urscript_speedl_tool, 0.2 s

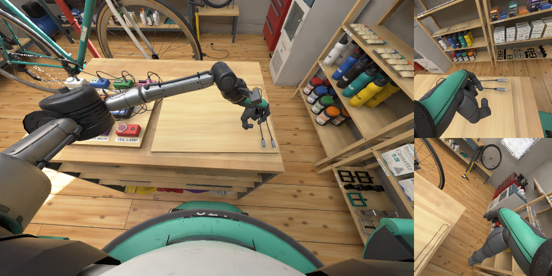R 327 42 434, 0 100 0, 5 0 100, 96, tips 15 -12 123, 21 106 124, 4 106 125, -13 107 122, -28 104 102. L 166 399 283, 14 94 -31, -89 -1 -45, 10, tips 18 -29 107, 18 -65 107, 6 -44 74, -10 -40 66, -22 -39 60. Base. Head 3 53. Camera 468, -1 86 51, 100 1 0

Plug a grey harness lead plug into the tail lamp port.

speedl(in_tool([0.000, 0.000, 0.000, 0.00, 0.00, 0.00]), a=5) # right
rq_move(0) # right
set_thumb([0.000, 0.000, 0.000]) # right
set_index([0.000, 0.000, 0.000]) # right
set_middle([0.000, 0.000, 0.000]) # right
set_ring([0.000, 0.000, 0.000]) # right
set_little([0.000, 0.000, 0.000]) # right
speedl(in_tool([0.024, -0.070, 0.112, 0.01, 0.10, 0.06]), a=5) # left
rq_move(228) # left
set_thumb([0.000, 0.000, 0.000]) # left
set_index([0.000, 0.000, 0.000]) # left
set_middle([0.000, 0.000, 0.000]) # left
set_ring([0.000, 0.000, 0.000]) # left
set_little([0.000, 0.000, 0.000]) # left
set_base([0.000, 0.000, 0.00])
set_head([0.00, 0.00])
